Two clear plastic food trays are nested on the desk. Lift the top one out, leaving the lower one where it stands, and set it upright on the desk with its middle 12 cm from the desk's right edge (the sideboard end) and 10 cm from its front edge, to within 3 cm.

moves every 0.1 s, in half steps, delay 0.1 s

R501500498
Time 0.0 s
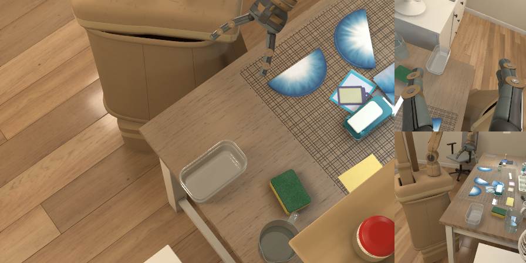C570 R521807403442557442421476556106t500437622i510562623m490562623e512765467

R499500492504500498500t500506500i500494500m500494500
R497500482511502493500t500512500i500489500m500489500
R492500472517502488500t500511500i500489500m500489500
R488502464521500484500t500509499i500490499m500490499
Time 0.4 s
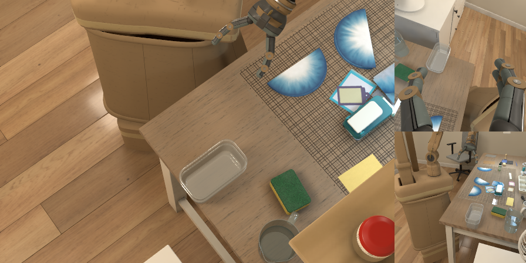C570 R520807400443562446421476556095t500445623i510554624m490554624e512765466

R486504457522496482500t500507499i500490499m500490499
R484506453524492481500t500506500i500489500m500489500
R481508451525486479500t500506500i500488500m500488500
R477512450522482479500t500506500i500488500m500488500
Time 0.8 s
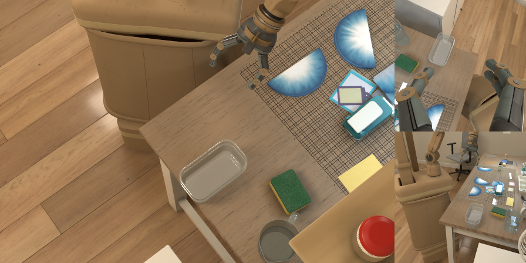C570 R517808391455579457415478548074t500454622i510542623m490542623e511767459

R476516451518478481500t500507500i500488500m500488500
R477518452515474482500t500508500i500488500m500488500
R476520454513472482500t500509500i500488500m500488500
R475522456510470482500t500509500i500488500m500488500
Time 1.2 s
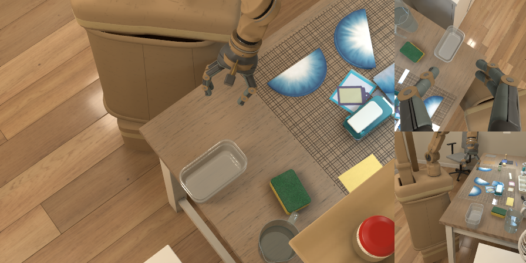C570 R512812381475590464405486529051t500462622i510528623m490528623e508769451

R476524457507470482500t500509500i500488500m500488500
R475526458506470484500t500512500i500495500m500495500
R475530461501468486500t500512500i500495500m500495500
R475532461497468485500t500512500
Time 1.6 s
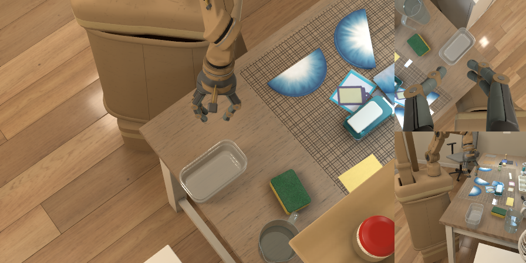C570 R506818371496594466400498506028t500474622i510517623m490517623e502773444

R475534464496468483500t500503499i500495499m500495499
R474536465493468484500t500511495i500489496m500489496
R476540467490470484500t500503500i500499500m500499500
R477542468487472484500t500508498i500496499m500496499
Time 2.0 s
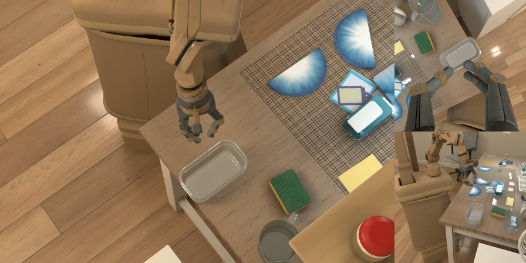C570 R500826363516592463402510482010t500485620i510509621m490509621e495778438

R477544468483472486500t500497502i500505502m500505502
R479548469480472486500t500499501
R479554472480474486500t500498502
R480558473476476488500
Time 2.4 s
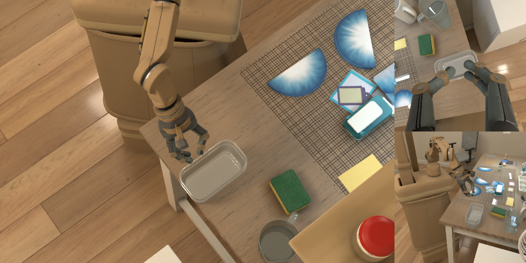C570 R496836356535584458410518460013t500485622i510512623m490512623e488785433

R484560476473480488500
R485562480474482491500
R492562485474486494500
R497558487477490496500
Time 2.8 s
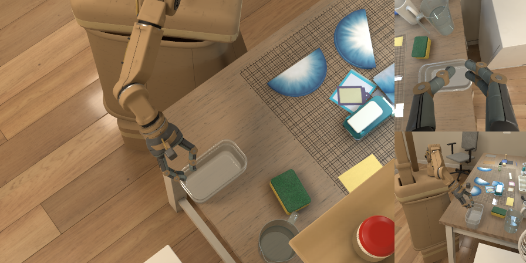C570 R492850351549571450419515443014t500485622i510513623m490513623e481794429

R499550492486492499500
R504540495
R504526498
R503510500
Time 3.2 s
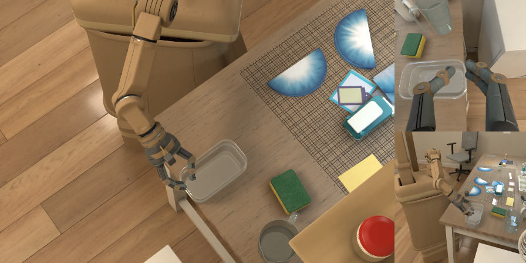C570 R492860350552566446422512439014t500485622i510513623m490513623e478801427

R503502500
hold
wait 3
R504498501
hold
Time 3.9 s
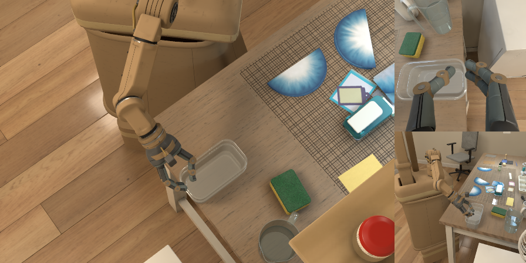C570 R492861349552566446422511439014t500485622i510513623m490513623e478802427

hold
R502502501
R503514497
R505526494
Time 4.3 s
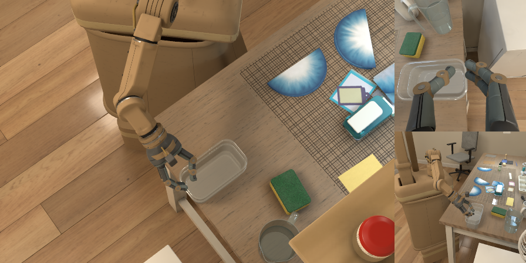C570 R492861349552566446422511439014t500485622i510513623m490513623e479802427

R504534495498502499500
R503540500
R502538501
R503534500
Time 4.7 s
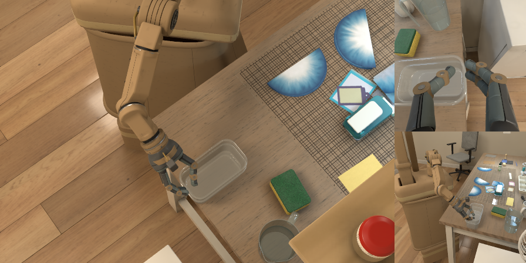C570 R493869349552565445421512439014t500485622i510513623m490513623e478807425

R503526500
R502518501
R505510504
R506502502
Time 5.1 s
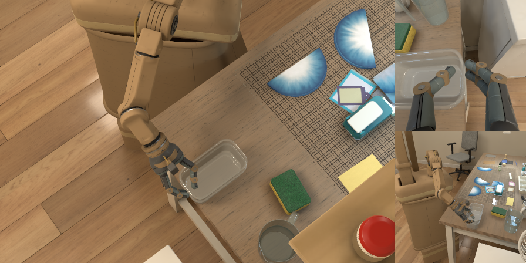C570 R493874349552565445421512439014t500485622i510513623m490513623e478812425

R494500495
R483500489
R504500501
R527498515
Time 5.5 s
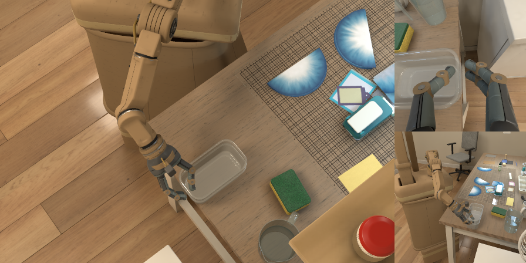C570 R491875348552565445421512439014t500485623i510514623m490514623e478815425

R507498504
R479498488
R494500498
R523500514
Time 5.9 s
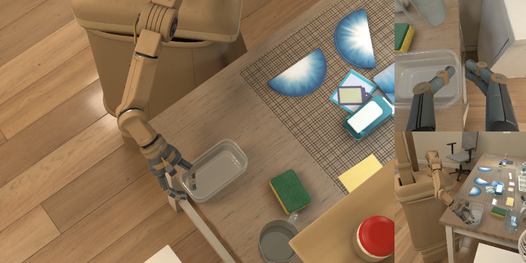C570 R491874348552565445421512439015t500485623i510514623m490514623e478814425

R507500504
R481500489
R496500499
R524498512
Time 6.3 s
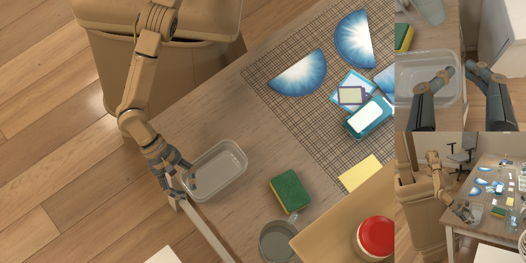C570 R491874348552565445421512439015t500485623i510514623m490514623e478814425

R507498501
R479500488
R496500499
R523498514
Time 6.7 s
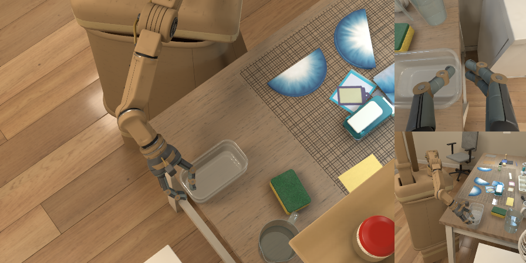C570 R491874348552565445421512439015t500485623i510514623m490514623e478814425

R507498504
R481500489
R497500497
R524500512
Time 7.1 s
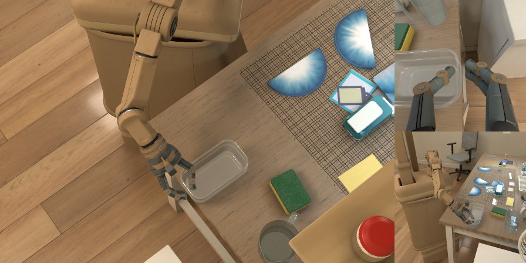C570 R491874348552565445421512439015t500485623i510514623m490514623e478814425

R507498504
R478498489
R494500498
R524500512
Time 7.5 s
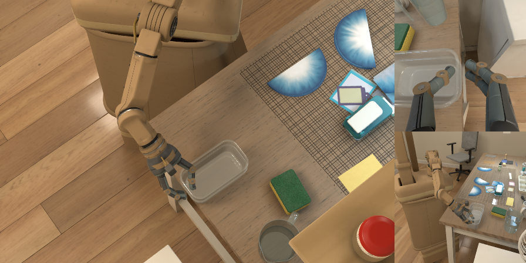C570 R491874348552565445421512439015t500485623i510514623m490514623e478814425

R509500502
R481500489
R496500499
R523498514
